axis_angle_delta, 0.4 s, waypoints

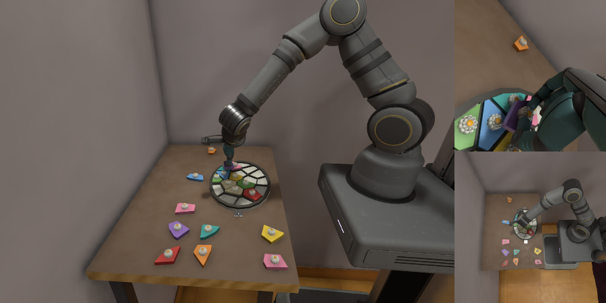R 447 -138 901, 1 0 -100, 10 -99 0, 6, tips 15 25 90, 15 51 92, 5 37 58. Base. Camera 383 513 1289, 9 -88 -47, -99 -10 -1

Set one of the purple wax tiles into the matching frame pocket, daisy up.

position: -9.8 3.1 -0.6; rotation: 0.01 0.05 -1.00 16.5; gripper: 0.3; thumb: 0.0 0.2 -0.1; index: 0.0 -0.3 -0.1; middle: 0.0 0.0 0.0
base: 0.0 0.0 0.0
